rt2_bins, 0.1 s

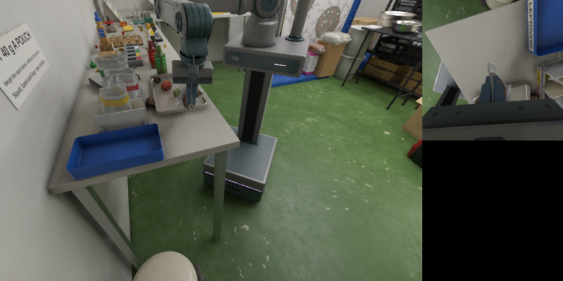R 558 -84 928, -5 -14 -99, 55 -83 9, 2. Base. Camera 1029 191 1236, -69 -30 -66, -40 92 0

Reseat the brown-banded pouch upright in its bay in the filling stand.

0 128 128 128 128 128 128 246 128 128 128
